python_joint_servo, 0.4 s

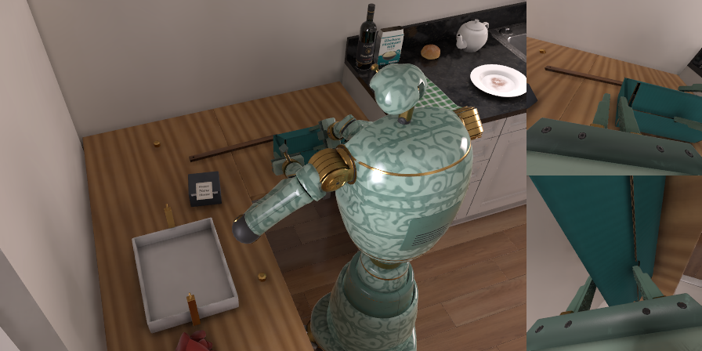R joints 49 11 -69 110 39 -101 15, 479 53 142, 67 28 -69, -73 7 -68, 64. L joints 12 58 -47 139 -6 -73 97, 437 227 161, 94 -8 -34, -8 -100 0, 16. Torso joints 345. Base. Camera -821 810 1467, 65 -26 -72, -40 -92 -2
right.servo_j([0.856, 0.194, -1.202, 1.927, 0.687, -1.769, 0.270])
right.gripper.move(0.064)
left.servo_j([0.202, 1.009, -0.821, 2.431, -0.111, -1.269, 1.687])
left.gripper.move(0.016)
torso.move(0.345)
base.move(0.000, 0.000, 0.000)

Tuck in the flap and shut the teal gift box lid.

right.servo_j([0.781, 0.214, -1.297, 1.918, 0.516, -1.688, 0.304])
right.gripper.move(0.063)
left.servo_j([0.202, 1.008, -0.822, 2.430, -0.112, -1.269, 1.687])
